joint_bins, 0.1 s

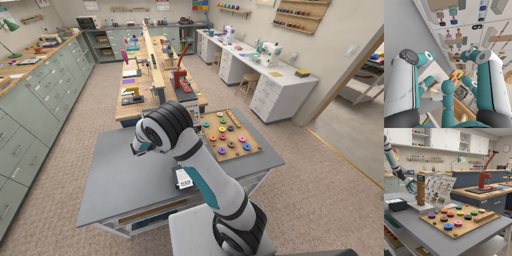R joints -35 41 105 110 -53 -6, 616 166 128, 52 -55 -65, -10 -80 60, 61, tips 0 -53 147, 50 -17 147, 23 33 147, 12 -17 94, -39 -13 147. Torso joints 675. Base. Camera 20 167 843, 67 -20 -71, -28 -96 0

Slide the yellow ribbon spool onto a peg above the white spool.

134 125 124 130 130 132 98 128 128 128 128 128 128 128 128 128 128 128 128 128 128 128 128 128 128 128
